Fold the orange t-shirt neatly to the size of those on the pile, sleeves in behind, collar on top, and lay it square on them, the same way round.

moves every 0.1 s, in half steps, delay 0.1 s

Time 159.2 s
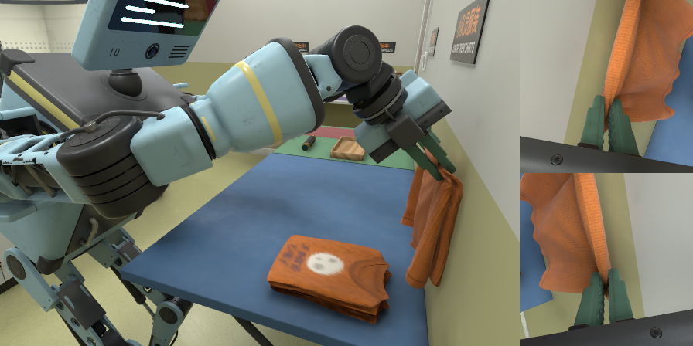C521 R566543358573568499566428477007e457533337 L577542387559568456434572523007e512531476

R490546503 L490548503e512522521
R485554506 L484556505e510526529
R479554508 L479552508
R475546510 L475546510
R469536511 L469536511
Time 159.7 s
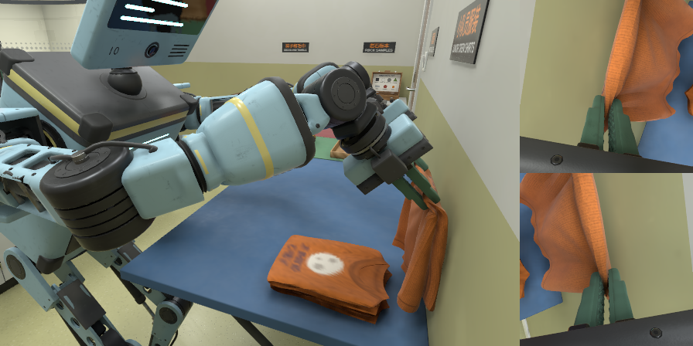C521 R562554359574568498566428477007e454540330 L572554388559567456435572523007e515538483

R464528514 L464528514
R458520515499500498500 L455522514
R452518516 L452520516499500498500
R450518517 L450520517
R450520517499500498500 L450520517e503506533
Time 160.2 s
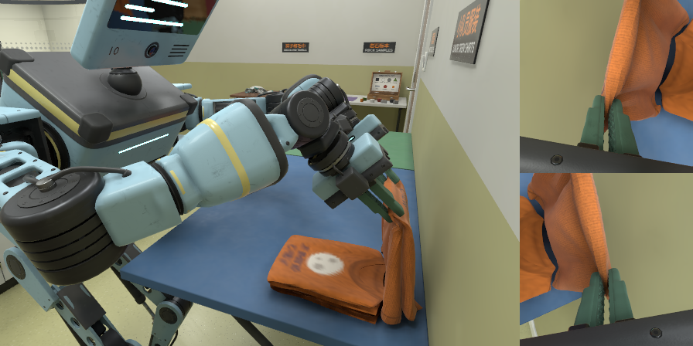C521 R550561363574567498565427477007e447544323 L560561392560567456435573522007e516542491

R454522517 L454524517e502506524
R458526515499500498500 L457526513499500498500e502510520
R460528514501500497500 L459530512
R461532516501498497500 L460532514499500498500
R462530515498498497500 L461530513498502497500
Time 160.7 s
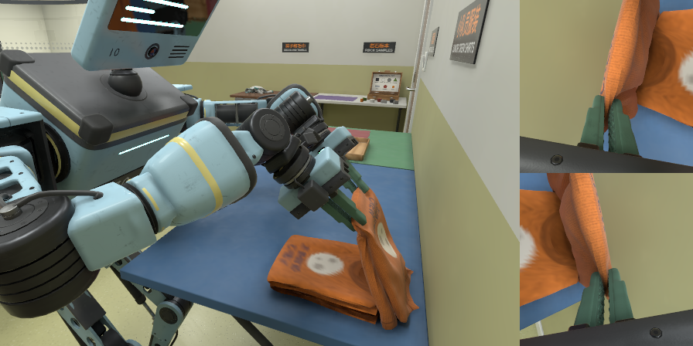C521 R538569368576565498563426478007e441549317 L548569397561565455437574521007e517545497

R464532514498500497500 L464534514498502497500
R464534514498500497500 L464536514500500496500
R464536514498500497500 L463534512500500496500
R461536513500500496500e482516489 L461534513498500497500
R462534515500500496500 L462534515498500497500
